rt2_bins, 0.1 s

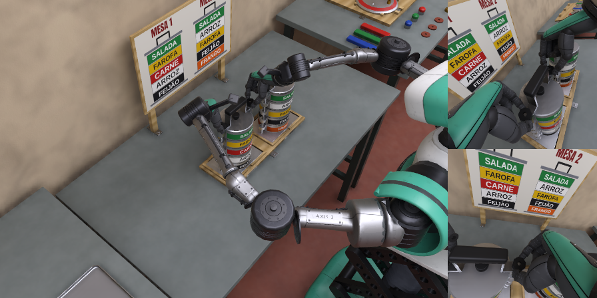R 617 36 237, 13 32 -94, 92 -39 0, 10, tips 16 29 124, 15 63 125, 7 45 63, -10 43 56, -22 41 51. L 623 179 236, -23 -26 -94, -75 66 -1, 10, tips 17 -29 124, 15 -63 125, 7 -45 63, -10 -43 56, -22 -42 51. Base. Camera 36 869 1201, 41 -50 -76, -77 -64 0

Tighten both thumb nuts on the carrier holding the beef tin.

0 128 128 128 128 128 128 255 128 128 128 128 128 128 128 128 128 128 128 128 128 128 128 128 128 128 128 128 128 255 130 135 130 127 122 130 128 128 128 128 128 128 128 128 128 128 128 128
